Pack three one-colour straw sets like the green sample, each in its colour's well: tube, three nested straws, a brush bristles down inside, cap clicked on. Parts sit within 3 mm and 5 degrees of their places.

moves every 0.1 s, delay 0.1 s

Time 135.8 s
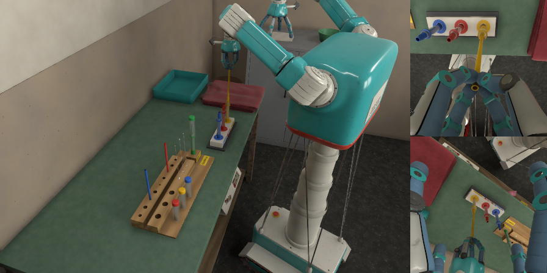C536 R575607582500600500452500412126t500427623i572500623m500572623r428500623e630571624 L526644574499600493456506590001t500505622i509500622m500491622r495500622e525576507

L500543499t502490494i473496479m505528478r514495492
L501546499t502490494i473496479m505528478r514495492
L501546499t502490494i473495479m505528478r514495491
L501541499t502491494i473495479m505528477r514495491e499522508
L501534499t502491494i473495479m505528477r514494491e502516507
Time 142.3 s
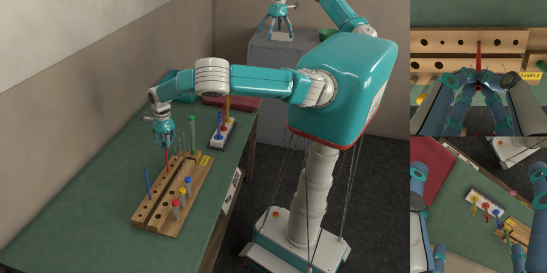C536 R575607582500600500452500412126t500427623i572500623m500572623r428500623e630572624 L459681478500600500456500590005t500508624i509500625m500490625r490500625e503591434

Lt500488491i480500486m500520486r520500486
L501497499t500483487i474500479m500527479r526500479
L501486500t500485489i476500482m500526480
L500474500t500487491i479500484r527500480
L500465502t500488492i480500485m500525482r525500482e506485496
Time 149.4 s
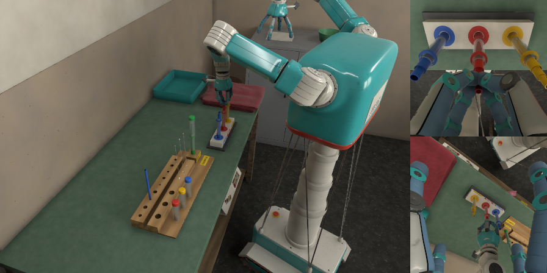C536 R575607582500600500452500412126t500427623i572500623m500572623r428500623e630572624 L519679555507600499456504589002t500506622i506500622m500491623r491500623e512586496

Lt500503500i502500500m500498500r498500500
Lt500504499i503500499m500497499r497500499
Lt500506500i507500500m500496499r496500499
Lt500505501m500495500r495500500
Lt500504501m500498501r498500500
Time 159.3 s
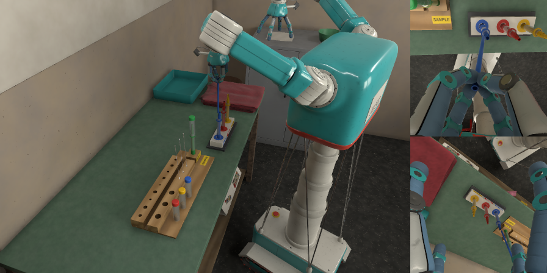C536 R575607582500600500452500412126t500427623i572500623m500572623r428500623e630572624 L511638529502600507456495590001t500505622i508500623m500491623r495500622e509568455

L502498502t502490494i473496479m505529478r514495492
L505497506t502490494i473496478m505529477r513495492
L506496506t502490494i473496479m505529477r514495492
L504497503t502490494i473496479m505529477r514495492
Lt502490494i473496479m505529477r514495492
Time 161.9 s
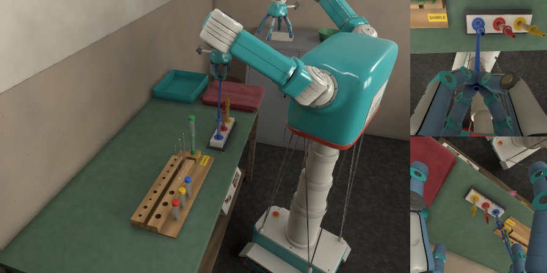C536 R575607582500600500452500412126t500427623i572500623m500572623r428500623e630572624 L514637532502600507456495590002t500506622i508500622m500491623r494500622e509568458

Lt502490494i473495479m505529476r513494492
L499499498501500500500t502490495i473495479m505529477r513494493
L494500493506501496500t502490495i473495479m505529477r513494493
L490501488510501491500t502490494i473495479m505529476r513494492
L492501490508500493500t502490494i473495479m505529477r513494492
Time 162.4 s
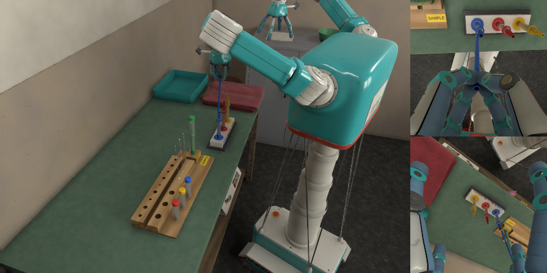C536 R575607583500600500452500412126t500427623i572500623m500572623r428500623e630572624 L512637531505599510456493590002t500506623i508500622m500491623r493500623e509569455

Lt502490493i473495479m505529476r513494491
Lt502490494i473495479m505529477r513494492
Lt502490494i473495479m505529476r513494492
Lt502491494i473495479m505529476r512494492
Lt502491494i473495479m505529476r512493492
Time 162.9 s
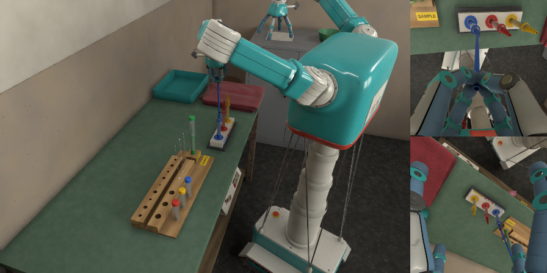C536 R575607583500600500452500412126t500427623i572500623m500572623r428500623e630572624 L511637529511598517456489589001t500506622i508500622m500491623r494500622e507572449

L501499499t502490494i473495479m505529476r512493492
Lt502490495i473495480m505529477r513493493
Lt502490495i473495480m505529477r513493493
Lt502490494i473495479m505529477r513493493
L501499499t502490494i475495480m505529477r514493492
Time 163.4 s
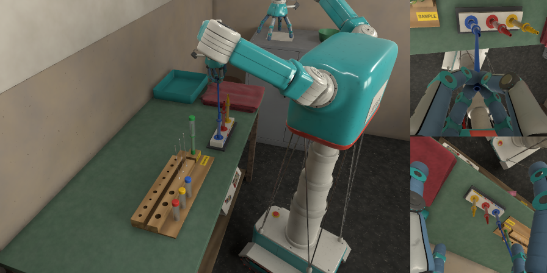C536 R575607582500600500452500412126t500427623i572500623m500572623r428500623e630572624 L511638529511598517456489589002t500506623i508500622m500491623r493500622e507572449

Lt502491494i476495478m504527478r522494486
L503498501t501494496i489500492m503518487r519494488
L505497504t502494496m500515491r521494487
L506496505t502494497i488500492m498516490r522493486
L504497503t502493497m498517489r523493486
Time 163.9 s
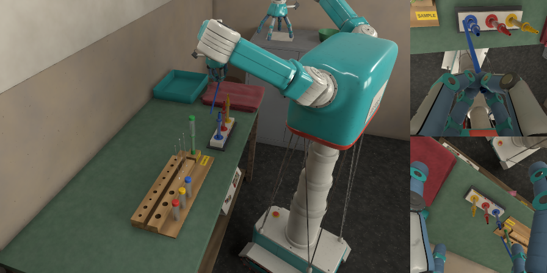C536 R574607582500600500452500412126t500427623i572500623m500572623r428500623e630572624 L511637530511598517456489589000t500505622i503500620m500495621r487500625e507572450

Lt502493496i487500491m498519487r524493485
Lt502493496m498519487r524493485
Lt502492495i486500490m498519486r525493483
L505499502t502492496m498519487r526493483
L513500505t502492495i485500489m498519487r527493482e502495507
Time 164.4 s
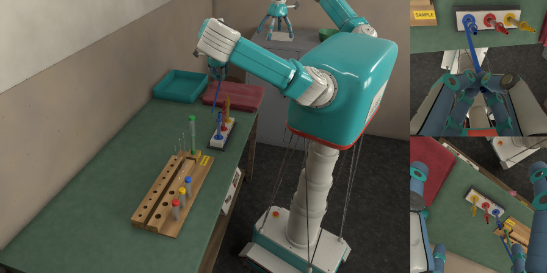C536 R575607582500600500452500412126t500427623i572500623m500572623r428500623e630572624 L512637531511598517456489589000t500506622i503500620m500495621r488500625e507571450

L519500507t501492495m497519486r527493481e503493510
L520499508t501491495m497519486r528493481e503494511
L515499506t501491495i484500488m497520486r528493480
L508499503t501491495m497520485r529493479
Lt501491495i483500487m497521485r529493479
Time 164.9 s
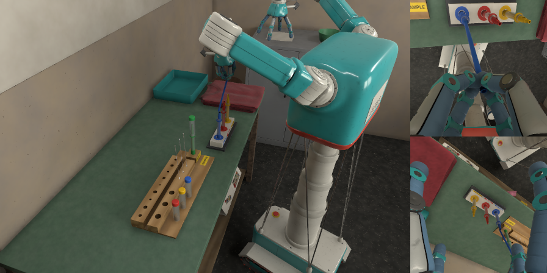C536 R575608582500600500452500412126t500427623i572500623m500572623r428500623e630571624 L520638534510598517456489589000t500506622i503500620m500495621r488500625e509569455

Lt501491495m497521485r529493480
Lt501491495m497521484r529492479
Lt501490494i482500486m497522483r530492478
L500500497t501490495m497522484r530492478
L501501497t501491495m496522484r530492478
L501501498t501491495m496522484r530492478
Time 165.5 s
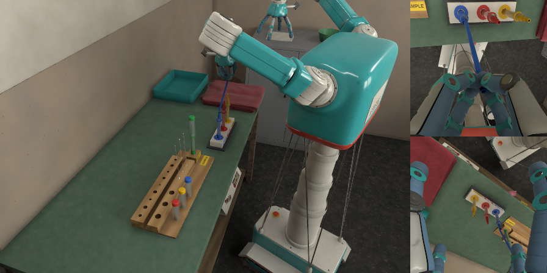C536 R575607582500600500452500412126t500427623i572500623m500572623r428500623e630571624 L520638534511598517456489589000t500505622i503500620m500495621r488500625e509569455

L501503499t501491495m496522484r530492478
L501505499t501491495m496522484r530492478
L501505499t501491495m496522483r530492477
Lt501491495m496522483r530492477
L501500500501501500500t501491495m496522483r531492477
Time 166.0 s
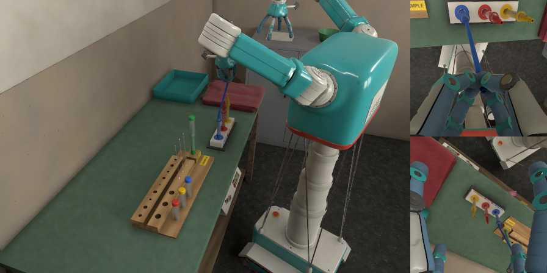C536 R575607582500600500452500412126t500427623i572500623m500572623r428500623e630571624 L520640534511598517456489589000t500506622i503500620m500495621r488500625e508570455

Lm495522483r531492477
L500498499500500500500t501492495m495522483r531492477
Lm495522483r531492477
L496498501499500497500m495522483r531492476
L489498504497500493500m495522483r531492476
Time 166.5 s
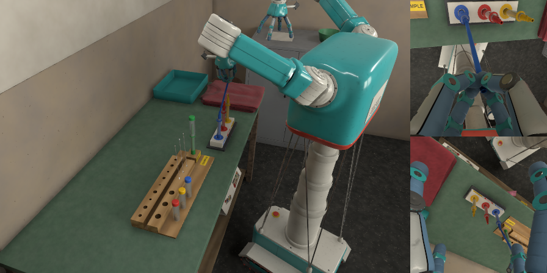C536 R575607582500600500452500412126t500427623i572500623m500572623r428500623e630571624 L520640534511598517456489589000t500506622i502500620m500495621r488500625e508570455

L484500505496500490500t500492496m495522483r531492476
L482501506496500490500m495522483r531492476
L485505505496500492500m495522483r531491476
L490509503497500494500m494522483r531491476
L495518501m494522483r531491476
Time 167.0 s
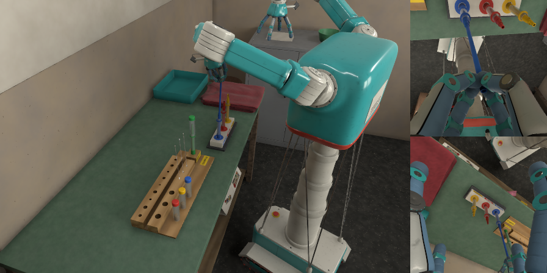C536 R574607582500600500452500412126t500427623i572500623m500572623r428500623e630571624 L512642536527596510456503590000t500506622i502500620m500495621r488500625e505576460

L499530500500500499500m494522483r531491476
L501539499m494522483r531491475e494516507
L501543499m494522483r531491475e495515508
L501545499m494522483r531491475
L501545499m494522483r531491475
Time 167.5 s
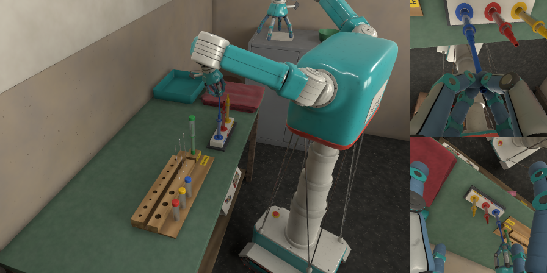C536 R575607582500600500452500412126t500427623i572500623m500572623r428500623e630571624 L511661537529595510456504590000t500506622i502500620m500495621r488500624e502584464

L501540499m494522483r531491476
L501534499m493522483r531491476
L501522499m493522483r532491475
L501508499m493522483r532492475
Lm493522483r532492475
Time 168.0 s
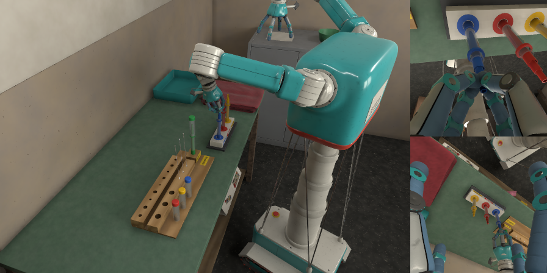C536 R574607583500600500452500412126t500427623i572500623m500572623r428500623e630571624 L512679537529595510456504590000t500506622i502500620m500495621r488500624e499594468

Lm493522483r532492475
Lm493522483r532492475
Lm493522483r532492475
Lm493522483r532492475
L501498501m493522483r532492475
Lm492522483r532492475
Lm492522483r532492475
Lm492522483r532492475
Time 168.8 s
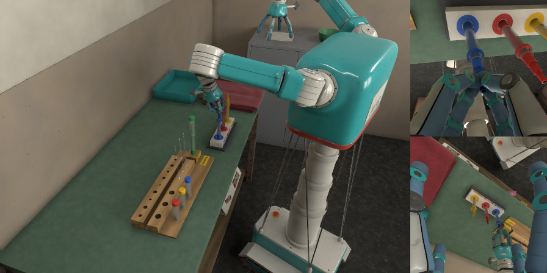C536 R575607582500600500452500412126t500427623i572500623m500572623r428500623e630571624 L512679537529595510456504590000t500506622i502500620m500495621r488500624e499594468

Lm492522483r532492475
Lt500494497i486500490m497517488r527496482
Lt500498499i495500497m498506497r509497496
Lt500501500i501500500m500499500r499500500
Lt500502500i502500500m500498500r498500500
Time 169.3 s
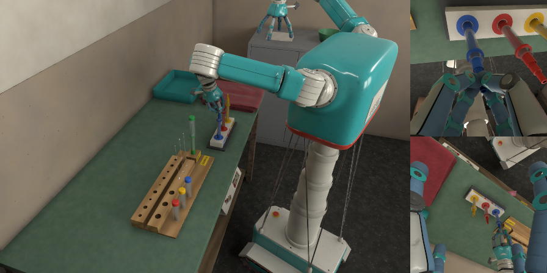C536 R575607582500600500452500412126t500427623i572500623m500572623r428500623e630571624 L512679537529595510456504590000t500506623i503500621m500495621r487500625e499594468

Lt500504500i503500500m500497500r498500499
Lt500504500i505500500m500496500r497500499
Lt500508500i510500501m500493500r495500498
Li510500502m500493501r497500499
Li508500502m500494501r499500499
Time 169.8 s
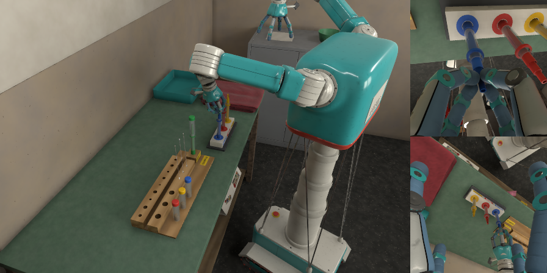C536 R575607582500600500452500412126t500427623i572500623m500572623r428500623e630571624 L512679537529595510456504590011t500513623i510500621m500489621r482500624e499594468

Li505500502m500496501r501500500
L500497499t500501500i503500501
L500487499
L500476499
L497470494
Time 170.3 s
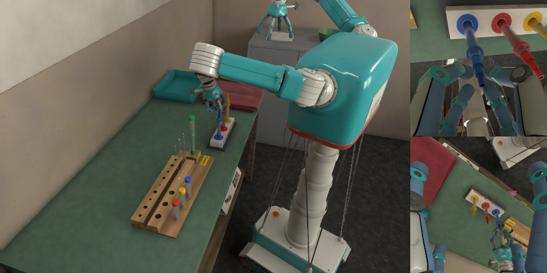C536 R574607582500600500452500412126t500427623i572500623m500572623r428500623e630572624 L511676537529595510456504590020t500517623i517500623m500484623r482500623e499593467

L492469487
L484473475499500502500
L478478466498500505500
L474483460498500507500e505486467
L474485459498501507500
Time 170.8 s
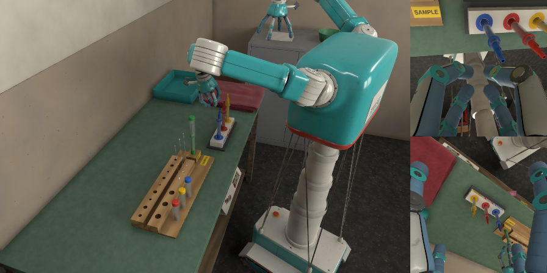C536 R574607582500600500452500412126t500427623i572500623m500572623r428500623e630571624 L503662525524597509456503590020t500517623i517500623m500483623r483500623e501585456

L474486460498501506500
L473488460497500506500
L472490459497500507500
L473493459497500507500
L474500459498501507500
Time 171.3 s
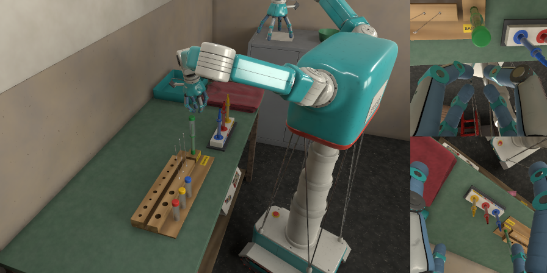C536 R575607582500600500452500412126t500427623i572500623m500572623r428500623e630571624 L489657503512599504456502590020t500517623i517500623m500483623r483500623e505582437

L475506461498501507500e508502476
L482514471498500507500
L489517484498500506500
L496512493
L499504498499500502500
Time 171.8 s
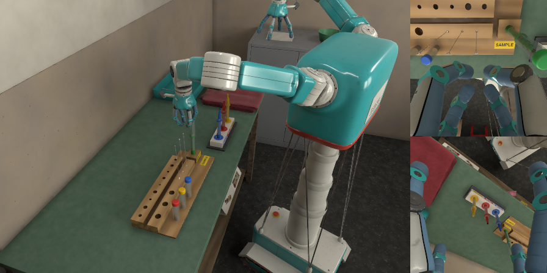C536 R575607582500600500452500412126t500427623i572500623m500572623r428500623e630572624 L479663488501600501456500590020t500517623i517500623m500483623r483500623e508584427

hold
hold
L499507500t500498500i498500500m500502500r503500499
L496517501t500495498i493500497m500507497r508500496
L495522501t500498500i498500500m500502500r502500500
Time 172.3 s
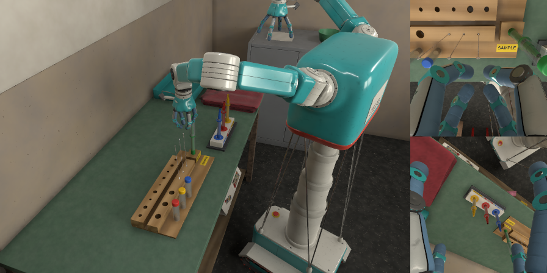C536 R575607582500600500452500412126t500427623i572500623m500572623r428500623e630571624 L478666488500600500456500590018t500516623i516500623m500484623r484500623e508584427

L495521501t500495497i492500496m500508496r508500496
L498519500t500501502i502500502m500498502r498500502
L500515499t500496499i494500498m500505498r506500498
L500508500t500492496i488500494m500511494r511500494
L500502500t500502501i503500502m500497502r497500502
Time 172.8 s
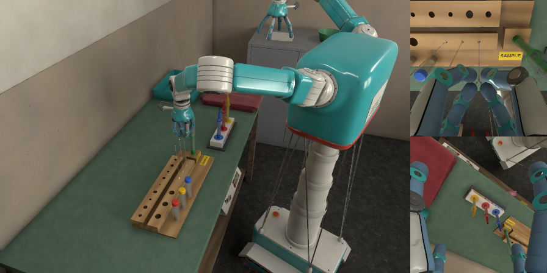C536 R575607582500600500452500412126t500427623i572500623m500572623r428500623e630571624 L476676488500600500456500590009t500512622i510500621m500490621r490500621e505588431

L501499500i507500503m500494503
Lt500507503i510500504r491500504
Lt500503501i505500501r496500501
hold
hold
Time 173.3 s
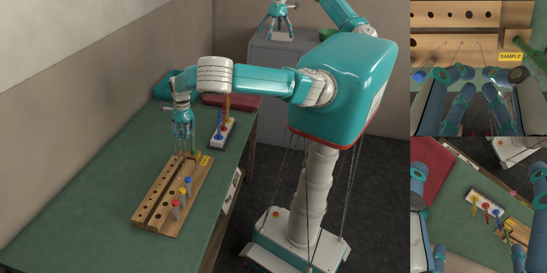C536 R575607582500600500452500412126t500427623i572500623m500572623r428500623e630571624 L476677488500600500456500590016t500515623i515500623m500486623r485500623e504589431

Lt500495500i496500500m500504500r504500500
hold
Lt500495500i496500500m500505500r504500500
Lt500495500i495500500m500505500r505500500
Lt500495500i495500500m500505500r505500500
Lt500495500i495500500m500505500r505500500
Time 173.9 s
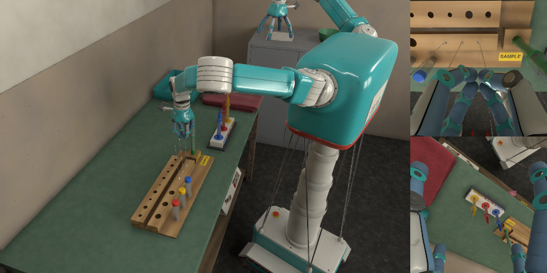C536 R575607582500600500452500412126t500427623i572500623m500572623r428500623e630571624 L476677488500600500456500590004t500508623i510500623m500491623r490500623e504589431

Lt500495500i495500500m500505500r506500500
Li494500499m500505499r506500499
L502494499t500497498i496500498m500504498r505500498
L505485498t500495497i495500497m500505497r506500497
L506476498
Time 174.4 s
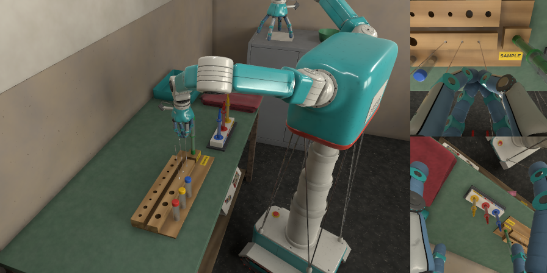C536 R574607582500600500452500412126t500427623i572500623m500572623r428500623e630571624 L476675488500600500456500590000t500506624i508500625m500493624r493500625e505588431

L506470499i495500498
L509464503t500496499m500505498e508485494
L516458509
L524455514
L529457515t500496498
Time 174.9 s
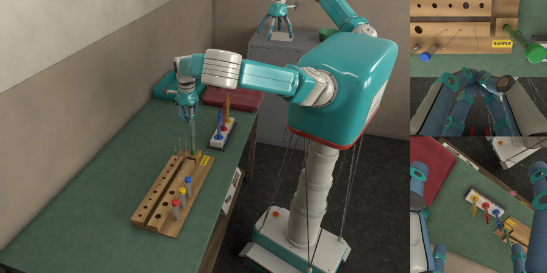C536 R574607582500600500452500412126t500427623i572500623m500572623r428500623e630571624 L482657491500600500456500590000t500506625i509500625m500493624r492500625e509582427

L531459518
L531461521
L529464526
L527467532e501481526
L524470537e501480533
